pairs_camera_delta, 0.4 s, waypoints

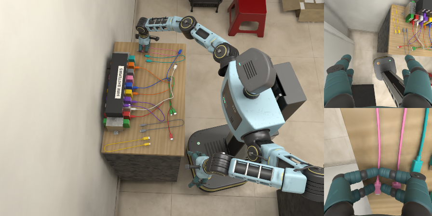R -104 -379 1959, 1 40 92, -18 90 -39, 0, tips 19 -6 108, 19 7 108, -19 12 108, -19 -13 108. L 133 252 1287, -32 24 91, -1 -97 25, 112, tips 19 66 131, 19 -66 131, -19 -66 131, -19 66 131. Base. Camera 2435, -1 -40 -92

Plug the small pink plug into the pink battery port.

R: position x=-1 y=-2 z=-5 rotation rx=+0.0 ry=-0.1 rz=-0.1 thumb thumb_x=+0 thumb_y=+5 thumb_z=-3 index index_x=+0 index_y=-8 index_z=-5 middle middle_x=+0 middle_y=-7 middle_z=-4 ring ring_x=+0 ring_y=+7 ring_z=-4 | L: position x=-2 y=-2 z=+0 rotation rx=+0.0 ry=+0.1 rz=+0.0
